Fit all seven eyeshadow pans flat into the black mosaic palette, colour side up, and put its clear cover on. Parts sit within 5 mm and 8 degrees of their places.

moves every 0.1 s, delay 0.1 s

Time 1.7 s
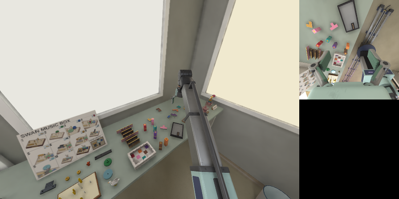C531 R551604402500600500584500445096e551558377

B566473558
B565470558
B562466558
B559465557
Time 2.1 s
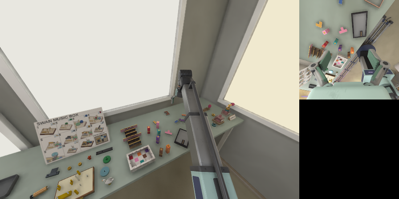C531 R553605403500600500585500447096e553559378

B556464555
B552462553
B548463550
B543464547
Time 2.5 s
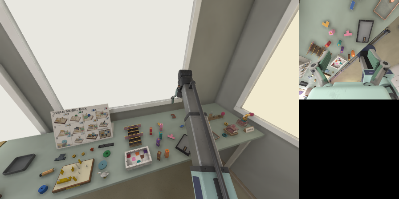C531 R554605403500600500584500446096e554559379

B538465545
B534467541
B529469536
B524473532
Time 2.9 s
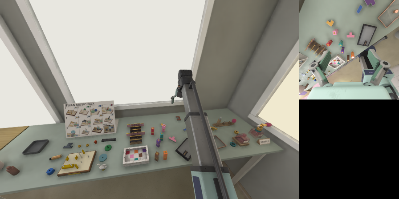C531 R557606401500600500584500445096e557559378

B520477528
B515481523
B511485517
B508489511
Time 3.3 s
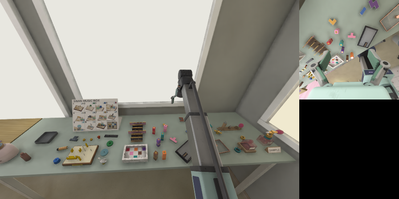C531 R556604405500600500584500445096e555558382

B504494506
hold
hold
hold
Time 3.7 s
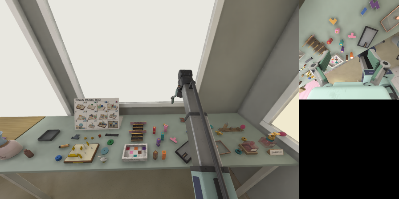C531 R554601403500600500583500444096e554555380

hold
hold
R500509498500497500460
R500519496500492500460
R500531492500485500460
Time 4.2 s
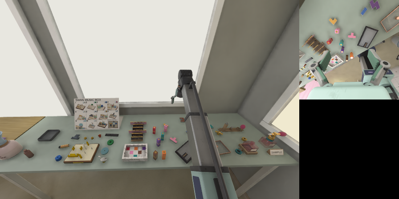C531 R554602402500600500583500445096e554556380

R500538489500478500460
R500546486500471500474
R500552484500466500500
R500557482500463500500
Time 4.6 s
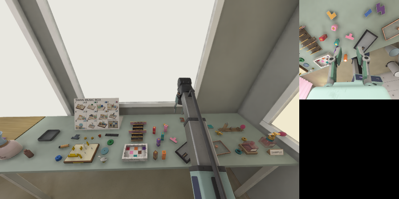C531 R554615399500600500595500468035e554568376

R501559481500463500500
R501561481500463500500
R500561482500463500500
R500559482500463500500
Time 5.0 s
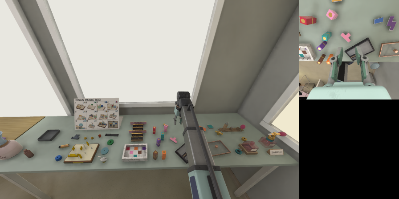C531 R555637392500600500599500514035e554587368

R500556482500464500500
R500551484501466500500
R500545486501470500500
R500537489500478500500
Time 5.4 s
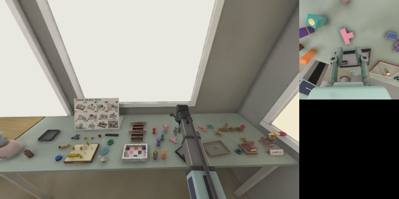C531 R555658386500600500583500556035e554605361

R501528493500486500500
R500517496500493500500
R500507499
hold
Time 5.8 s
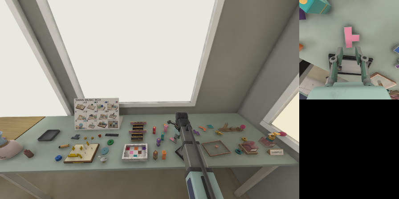C531 R555670382500600500568500573035e554615358

hold
hold
R500505500
R500510500
R501515500
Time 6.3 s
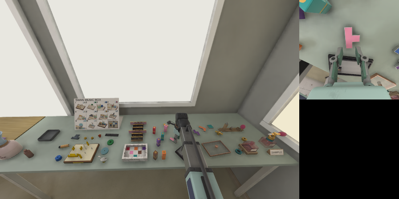C531 R555670383500600500568500573035e554616358

R501516500
R500514500
R500510500
R500506500
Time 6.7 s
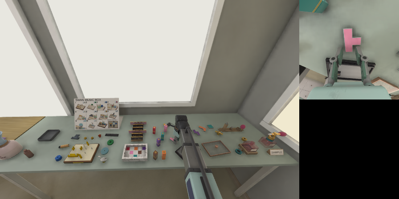C531 R555676383500600500568500573035e554620358

R500502500
hold
R500500500500500500482
R500500500
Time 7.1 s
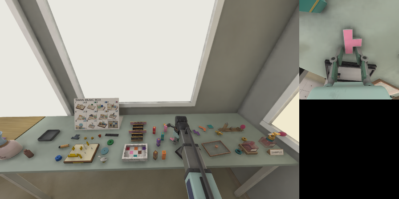C531 R555677383500600500568500573035e554622358

hold
hold
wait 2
R501492500500499500500
R502485499500497500500
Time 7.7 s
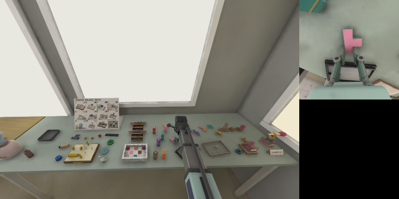C531 R555677383500600500568500573021e554622358

R506480498500491500500
R510481496500485500500
R516484495500476500500
R521487493500469500500
